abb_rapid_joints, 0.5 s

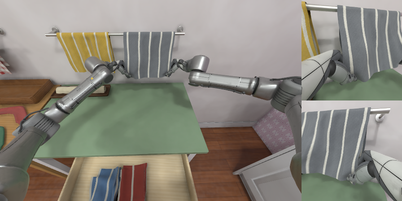R joints 67 55 -75 97 37 -29 94, 786 -108 1018, 17 58 -80, 98 0 20, 0, tips 17 42 135, 25 56 136, 7 52 136, -12 51 132. L joints 45 40 -34 98 44 -52 59, 779 138 1013, 17 -58 -80, -98 0 -20, 0, tips 17 -40 135, 26 -52 135, 7 -53 137, -12 -51 131. Torso joints 728. Base. Head 0 46. Camera 138 0 1428, 69 0 -72, 0 -100 0
T_ROB_R: MoveAbsJ [67.4,54.6,-75.1,96.6,37.5,-28.9,94.4], vmax, fine, tool0;
T_ROB_R: g_MoveTo 0.0;
T_ROB_R: Set_thumb [17.0,42.2,135.5];
T_ROB_R: Set_index [25.1,55.8,136.2];
T_ROB_R: Set_middle [6.5,52.2,136.0];
T_ROB_R: Set_ring [-11.7,50.9,131.5];
T_ROB_L: MoveAbsJ [44.9,40.1,-33.7,98.1,44.4,-52.3,58.6], vmax, fine, tool0;
T_ROB_L: g_MoveTo 0.0;
T_ROB_L: Set_thumb [16.8,-40.5,135.4];
T_ROB_L: Set_index [26.0,-52.1,135.0];
T_ROB_L: Set_middle [6.6,-53.1,136.7];
T_ROB_L: Set_ring [-11.7,-51.1,131.3];
Set_torso [728.2];
Set_base [0.0,0.0,0.0];
Set_head [0.0,45.8];

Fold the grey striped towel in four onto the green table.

T_ROB_R: MoveAbsJ [68.5,60.9,-74.1,108.8,37.5,-35.3,98.6], vmax, fine, tool0;
T_ROB_R: Set_thumb [19.8,67.4,125.9];
T_ROB_R: Set_index [22.0,41.8,130.4];
T_ROB_R: Set_middle [5.8,44.8,131.8];
T_ROB_L: MoveAbsJ [43.6,43.9,-31.3,109.1,44.8,-59.6,64.5], vmax, fine, tool0;
T_ROB_L: g_MoveTo 0.4;
T_ROB_L: Set_thumb [19.8,-65.5,126.3];
T_ROB_L: Set_index [21.7,-40.3,130.4];
T_ROB_L: Set_middle [5.9,-45.5,132.6];
T_ROB_L: Set_ring [-11.7,-51.9,131.4];
